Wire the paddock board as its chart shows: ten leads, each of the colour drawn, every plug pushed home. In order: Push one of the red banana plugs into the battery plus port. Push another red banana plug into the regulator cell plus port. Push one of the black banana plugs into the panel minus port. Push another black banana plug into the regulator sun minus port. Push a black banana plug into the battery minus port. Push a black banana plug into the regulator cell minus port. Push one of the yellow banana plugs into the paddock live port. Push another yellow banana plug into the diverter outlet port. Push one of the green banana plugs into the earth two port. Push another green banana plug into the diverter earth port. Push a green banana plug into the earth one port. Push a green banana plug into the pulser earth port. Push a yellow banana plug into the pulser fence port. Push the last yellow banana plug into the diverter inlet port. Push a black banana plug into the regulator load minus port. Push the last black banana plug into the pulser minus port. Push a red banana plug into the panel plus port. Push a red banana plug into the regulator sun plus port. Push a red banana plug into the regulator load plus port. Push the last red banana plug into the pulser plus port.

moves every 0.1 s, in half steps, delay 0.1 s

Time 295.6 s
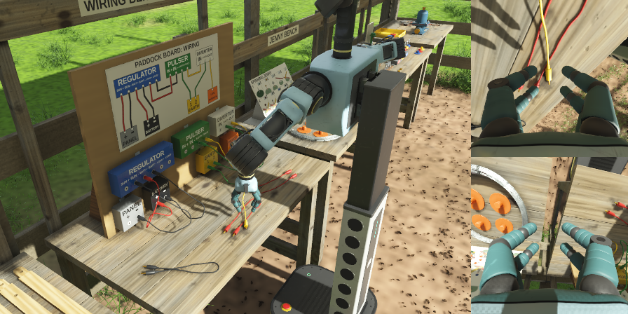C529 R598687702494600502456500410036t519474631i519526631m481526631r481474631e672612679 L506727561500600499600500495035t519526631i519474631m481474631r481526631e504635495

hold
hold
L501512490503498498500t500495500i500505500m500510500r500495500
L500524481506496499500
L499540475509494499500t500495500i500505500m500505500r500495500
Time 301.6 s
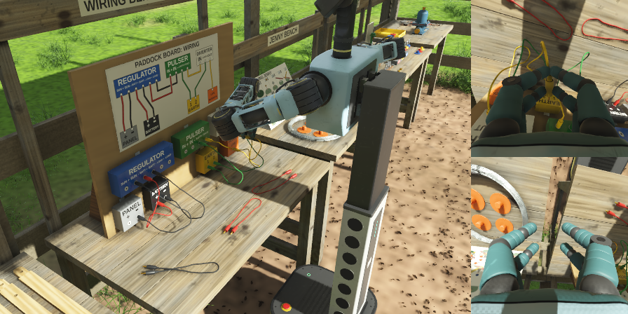C529 R598687702494600502456500410036t519474631i519526631m481526631r481474631e672612679 L511689638498600500453499412000t519507630i519494629m481488630r481511630e493638566

L419528595
L421524570
L434518549
L457512526
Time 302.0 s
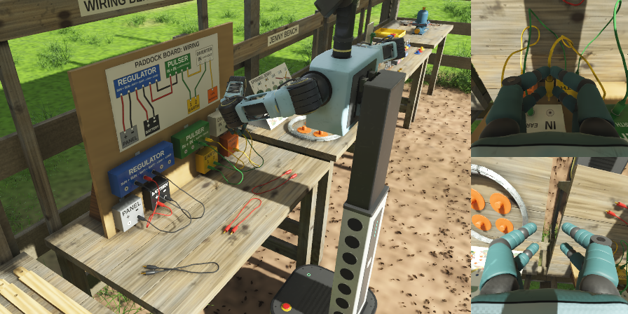C529 R598687702494600502456500410036t519474631i519526631m481526631r481474631e672612679 L498693654498600500441499420000t519507630i519494629m481488630r481511630e499635578

hold
hold
hold
hold
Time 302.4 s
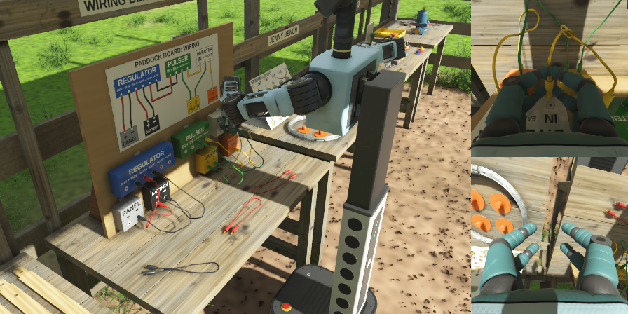C529 R598687702494600502456499410036t519474631i519526631m481526631r481474631e672612679 L494694657498600501441500419000t519507629i519495629m481488630r481511630e500634579

hold
hold
hold
hold
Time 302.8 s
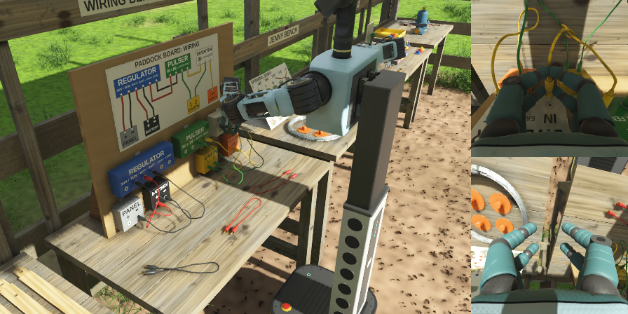C529 R598687702494600502456499410036t519474631i519526631m481526631r481474631e672612679 L494694657497600502441500419000t519507629i519495629m481488630r481511630e500634579

L501498495
hold
hold
hold
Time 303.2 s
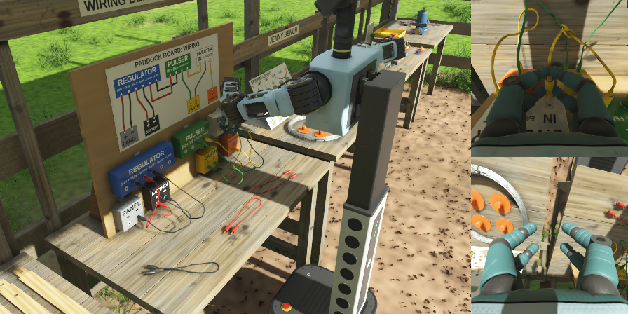C529 R598687702494600502456499410036t519474631i519526631m481526631r481474631e672612679 L494694657497600502441500419000t519507629i519495629m481488630r481511630e500635579

hold
L499500498
L496500500
L492500502
L489500502
L488500503
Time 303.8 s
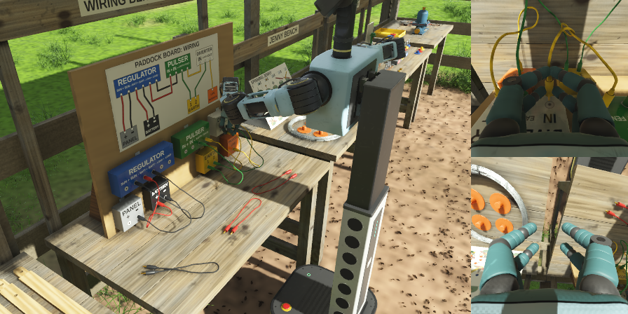C529 R598687702494600502456499410036t519474631i519526631m481526631r481474631e672612679 L493695657498600502441500419000t519507629i519495629m481488630r481511630e500634580

L489498504
L491498505501500502500
L493498504
L492498502
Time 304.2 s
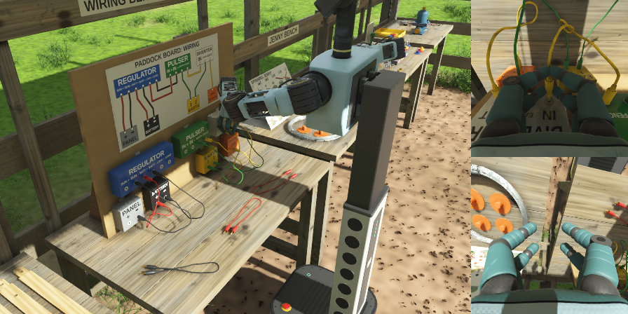C529 R598687702494600502456499410036t519474631i519526631m481526631r481474631e672612679 L491695659497600502441500419000t519507629i519495629m481488630r481511630e501634581

L492498502
hold
hold
hold
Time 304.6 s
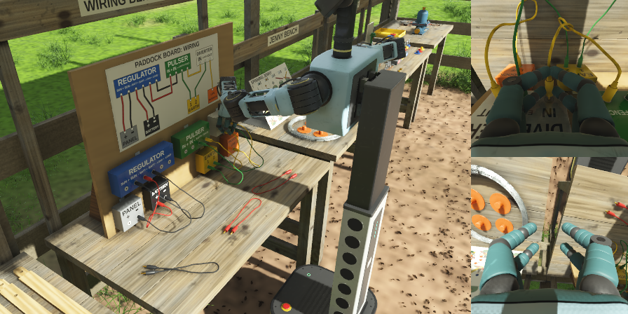C529 R598687702494600502456499410036t519474631i519526631m481526631r481474631e672612679 L490695659497600502441500419000t519507629i519495629m481488630r481511630e502633582

hold
L497498499
L493498500
L489496502
L489496504
hold
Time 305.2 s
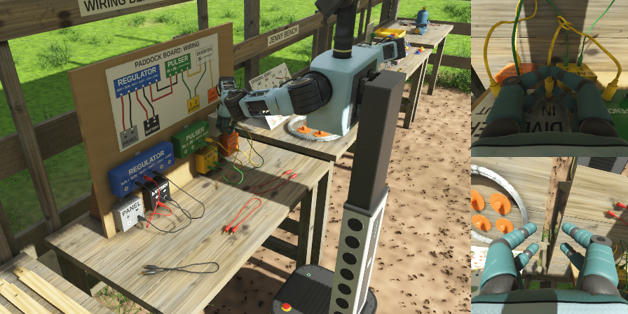C529 R598687702494600502456499410036t519474631i519526631m481526631r481474631e672612679 L489694660497600502441500419000t519507629i519495629m481488630r481511630e502633583

L494498501
hold
hold
hold
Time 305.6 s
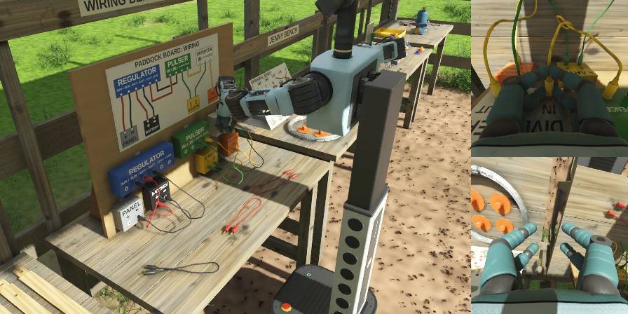C529 R598687702494600502456499410036t519474631i519526631m481526631r481474631e672612679 L489694660497600502441500419000t519507629i519495629m481488630r481511630e503632584

L503498493t500486493i500520488m500525487r500475487
L509500488t500493496i500511494m500517492r500484492
L512500486t500504500i500497500m500504498r500497498
L515502486499500498500t500509502i500490503m500497501r500504501e493500492
L516500488t500509502i500488503m500497501r500504501
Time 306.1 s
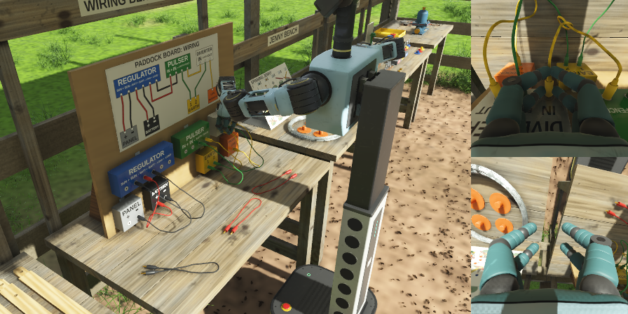C529 R597687702494600502456499410036t519474631i519526631m481526631r481474631e672612679 L490695659497600502441500419000t519509629i519494629m481487631r481512630e501633581

L513500490498500497500t500499501i500500502m500499500r500501500
Lt500496500
L503502498t500495500
Lt500495500i500506499
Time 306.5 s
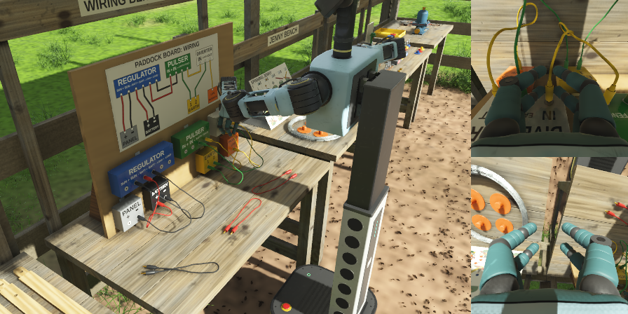C529 R598687702494600502456499410036t519474631i519526631m481526631r481474631e672612679 L492695658498600501441500419004t519511631i519490631m481485631r481514631e501633582

Lt500495500i500506500m500499500r500501500
Lt500495500
Lt500494499i500506499
Lt500493499i500507499
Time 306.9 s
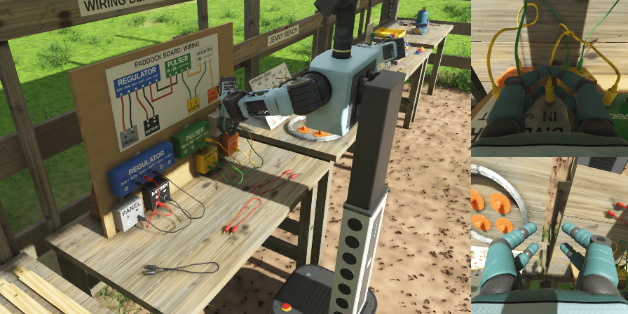C529 R598687702494600502456499410036t519474631i519526631m481526631r481474631e672612679 L492695658498600501441500419000t519508633i519493633m481485631r481515631e501633582

Lt500491496i500513494m500509497r500490497
Lt500479488i500531480m500527486r500472486
Lt500469478i500544463m500540472r500459471
Lt500466475i500546458m500541468r500458467
Lt500468476i500545458
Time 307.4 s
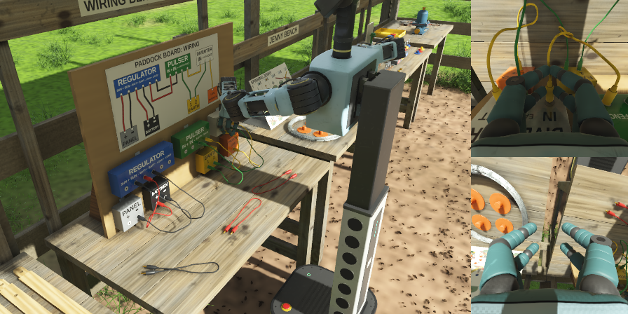C529 R598687702494600502456499410036t519474631i519526631m481526631r481474631e672612679 L492695658499600501441500419000t519505631i519495632m481489629r481512630e501633582

L498500497t499470478i500544459
L496500500
L492500502502498499500
L489500504t500471479
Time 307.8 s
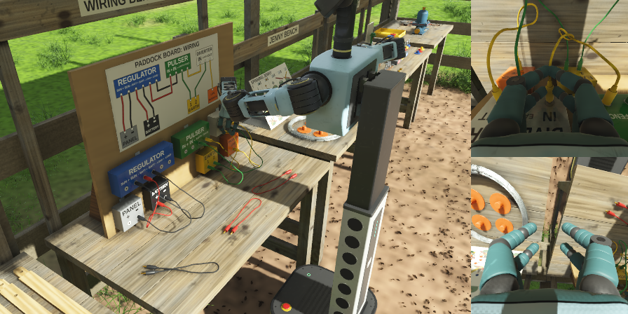C529 R598687702494600502456499410036t519474631i519526631m481526631r481474631e672612679 L492695658499600501441500419000t519504630i519495632m481489629r481512630e501633582

L484500508
L480500510
L479500512501500502500
L475500513
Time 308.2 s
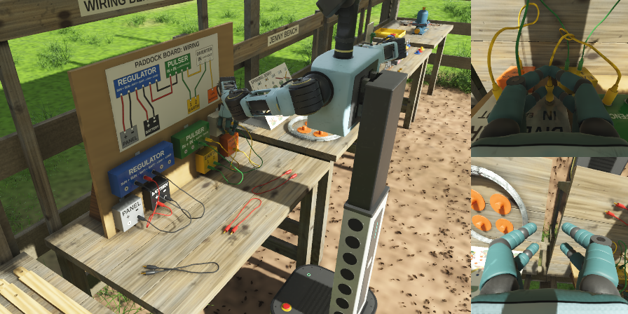C529 R599686701494600503456500410036t519474631i519526631m481526631r481474631e672612679 L491695659500600501442501419000t519504630i519495632m481489629r481512630e503632584

L477502512
L480502510
hold
hold
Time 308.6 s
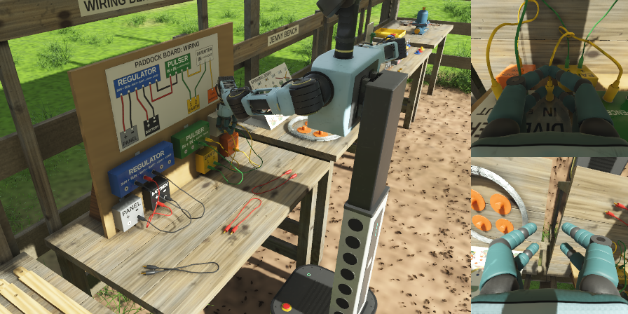C529 R599686701493600503456500410036t519474631i519526631m481526631r481474631e672612679 L490694660499600501441500419000t519504630i519495632m481489629r481512630e503632585

hold
L495502499i500543460m500539470r500459468
L505500492t500480487i500534473m500531480r500467479
L507498491t500500497i500509492m500510495r500488494
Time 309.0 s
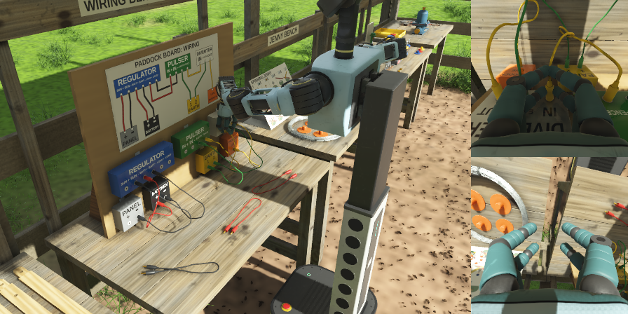C529 R598687702494600502456499410036t519474631i519526631m481526631r481474631e672612679 L490694659499600501442500419000t519504630i519495632m481489629r481512630e502632584

L508494490t500514501i500488499m500493501r500505500
L520478483t500516502i500485500m500491502r500508501
L534464471t499515502m500491502r500508501
L545454443t500506501m500495501
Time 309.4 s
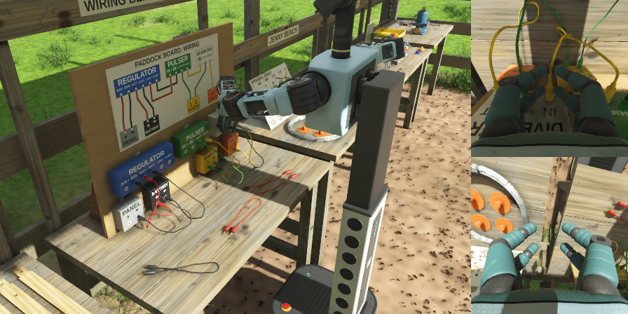C529 R598687702494600502456499410036t519474631i519526631m481526631r481474631e672612679 L494691657498600502442500419023t519521631i519482631m481481631r481519631e499633580

L548458416500502500500t500504500i500493500m500494500r500506500
L528472383500504500500t500505500i500493500m500494500r500506500e443510392
L502486359i500494500r500505500
L481494344499506498500
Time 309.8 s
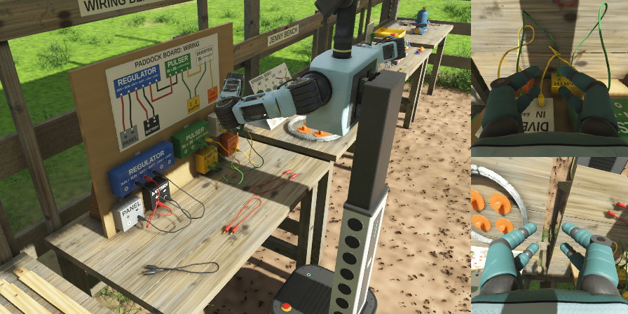C529 R598687702494600502456499410036t519474631i519526631m481526631r481474631e672612679 L498686641497600503440501420033t519525631i519476631m481475631r481525631e490634563

L472498340499506498500
L470500341500508500500
L470502341498508501500
L468502342498508501500
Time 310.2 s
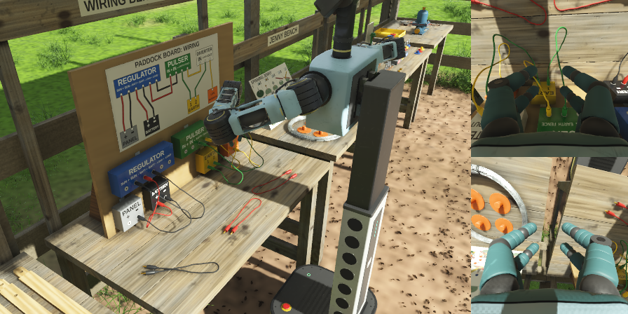C529 R598687702494600502456499410036t519474631i519526631m481526631r481474631e672612679 L494686614497600504437501422036t519526631i519474631m481474631r481526631e486634536

L468500342498508501500
L467500340498508501500
L467500340500508500500
L467502340501508502500
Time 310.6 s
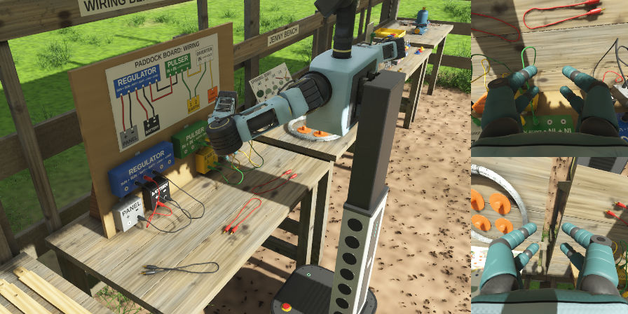C529 R598687702494600502456499410036t519474631i519526631m481526631r481474631e672612679 L488686584497600505433501426036t519526631i519474631m481474631r481526631e491627508

L467500343501508502500
L468500345499508503500
L469500346498506501500
L472500356498506501500
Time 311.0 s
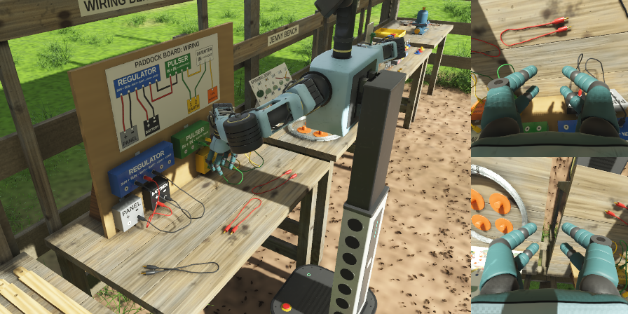C529 R598687702494600502456499410036t519474631i519526631m481526631r481474631e672612679 L483687560496600506430501429036t519526631i519474631m481474631r481526631e505611487

L474500371e584430443
L480498396
L483500421500502500500
L492500451
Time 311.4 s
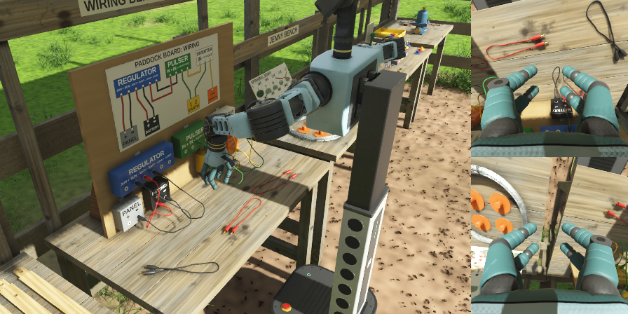C529 R598687702494600502456500410036t519474631i519526631m481526631r481474631e672612679 L479687540496600506428501430036t519526631i519474631m481474631r481526631e518600479

L496500477
hold
hold
hold
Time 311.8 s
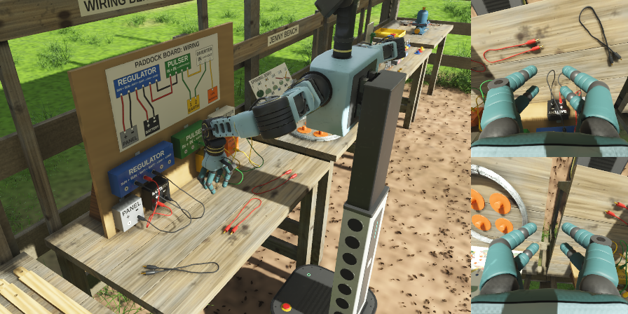C529 R598687702494600502456500410036t519474631i519526631m481526631r481474631e672612679 L478687538496600506428501430036t519526631i519474631m481474631r481526631e520599478

hold
hold
hold
L503500501
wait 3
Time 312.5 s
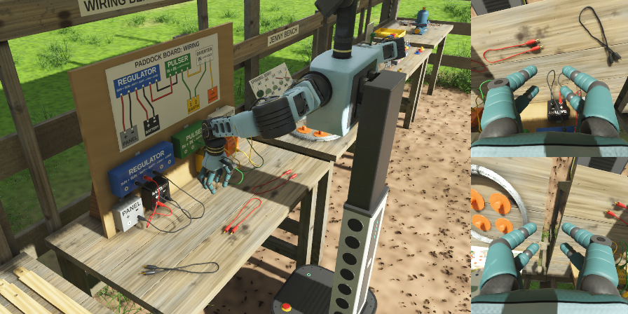C529 R598687702494600502456500410036t519474631i519526631m481526631r481474631e672612679 L479687539496600506428501430036t519526631i519474631m481474631r481526631e520599478

B500501500
B501506500
B502516500
B504527500
B505538501
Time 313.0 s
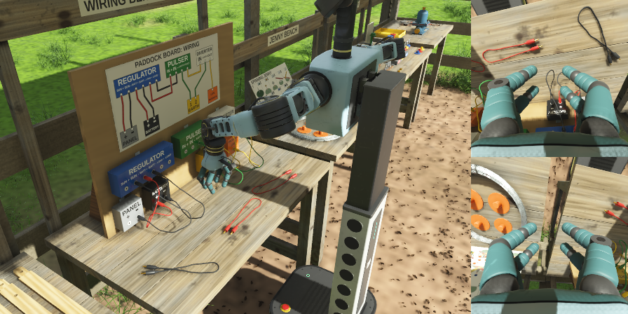C529 R596687700493600502456499410036t519474631i519526631m481526631r481474631e668612674 L477686537495600505428500430036t519526631i519474631m481474631r481526631e516599474

B506547501
B507554501
B508558500
B508561500
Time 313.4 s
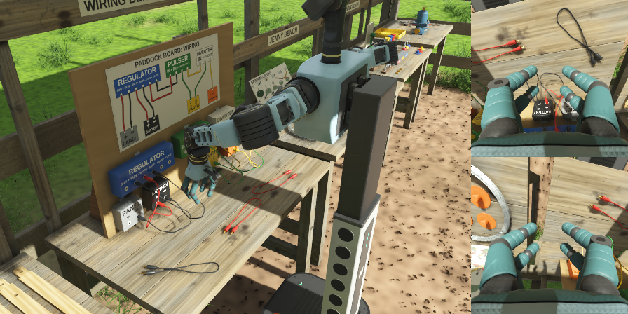C529 R580686683494600503457500410036t519474631i519526631m481526631r481474631e652612659 L461687520496600506428501430036t519526631i519474631m481474631r481526631e501599458

B508562500
B508560501
B508556501
B507550501
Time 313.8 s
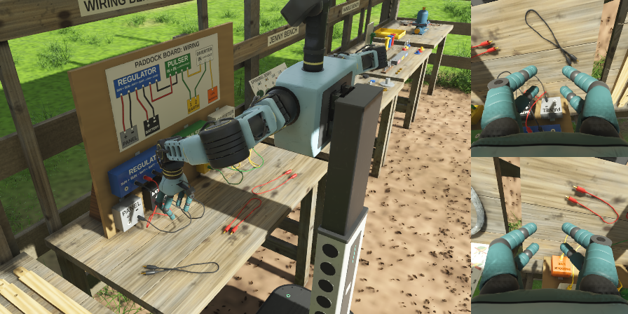C529 R562686664494600503457500410036t519474631i519526631m481526631r481474631e634612640 L443687501496600506429501430036t519526631i519474631m481474631r481526631e483599439

B506542500
B504533500
B503522500
B501511500
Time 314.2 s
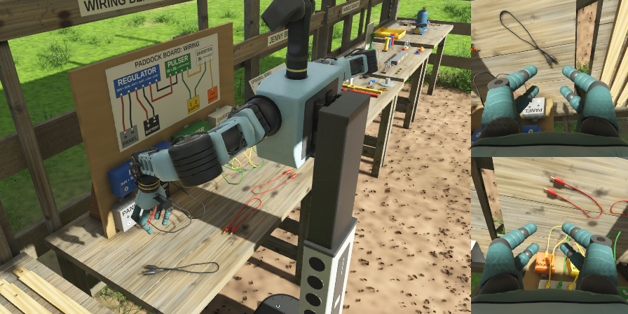C529 R550686652494600503457500410036t519474631i519526631m481526631r481474631e624612629 L431687488496600506429501430036t519526631i519474631m481474631r481526631e473599428

hold
hold
hold
hold
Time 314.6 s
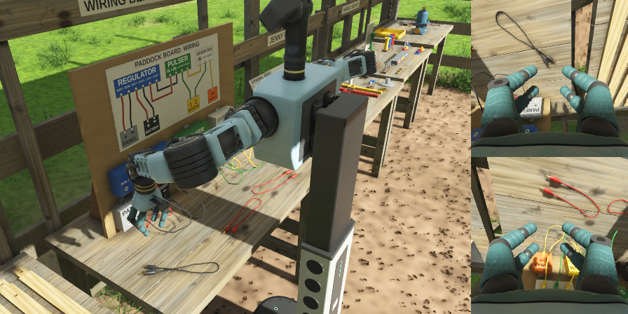C529 R550687652494600502457499410036t519474631i519526631m481526631r481474631e624612629 L431687488496600506429501430036t519526631i519474631m481474631r481526631e472599427

hold
hold
hold
L503498501
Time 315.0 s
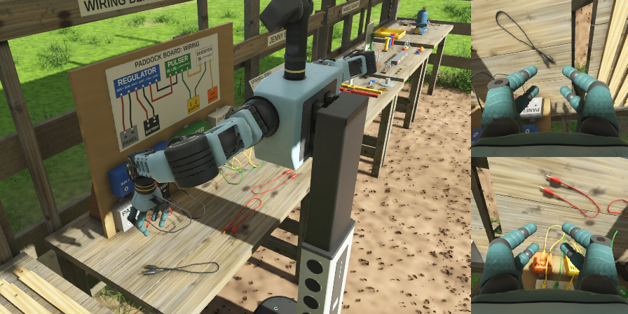C529 R549686651494600503457500410036t519474631i519526631m481526631r481474631e624612629 L431687487496600506429501430036t519526631i519474631m481474631r481526631e472599427

hold
hold
hold
hold
